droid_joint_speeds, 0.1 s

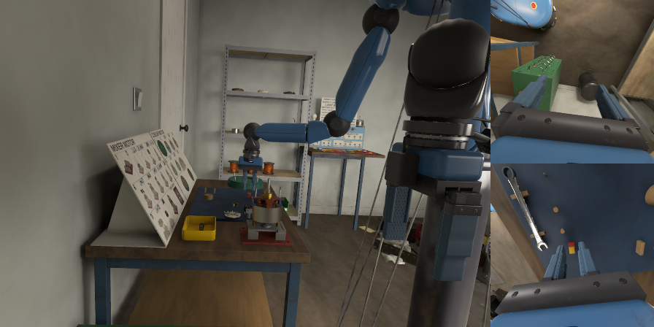R joints 23 11 76 1 -87 72, 469 -374 51, 0 1 -100, 100 -7 0, 26. L joints 48 9 106 0 -115 -48, 345 510 201, 0 0 -100, 0 100 0, 94. Torso joints 834. Base. Camera 589 849 350, -8 -98 -16, -100 7 6

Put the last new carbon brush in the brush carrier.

[0.03, 0.04, -0.17, 0.00, 0.14, 0.09, 0.73, 0.00, 0.00, 0.00, 0.00, 0.00, 0.00, 0.00, 0.000, 0.000, 0.000, 0.00]
